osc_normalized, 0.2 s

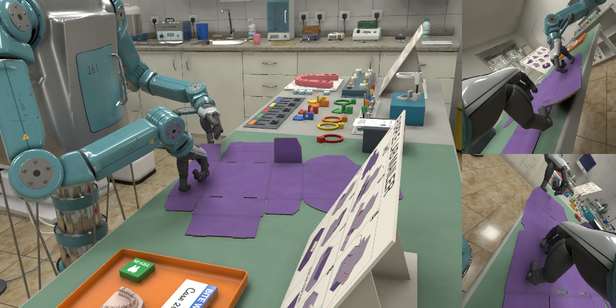R 360 -47 839, 1 1 -100, 37 93 1, 23, tips 16 20 106, 17 72 107, 6 44 74. L 372 168 881, 29 -47 -83, -41 72 -55, 23, tips 17 -21 105, 17 -74 107, 6 -44 74. Base. Camera 642 -1048 1300, -17 92 -34, 99 17 -5

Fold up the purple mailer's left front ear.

[0.000, 0.000, 0.000, 0.000, 0.000, 0.000, 0.46, 0.000, 0.000, 0.000, 0.000, 0.000, 0.000, 0.000, 0.000, 0.000, 0.001, -0.036, 0.042, 0.000, 0.000, 0.000, 0.55, -0.005, -0.001, 0.006, 0.000, 0.000, 0.000, 0.000, 0.000, 0.000, 0.000, 0.000, 0.000]
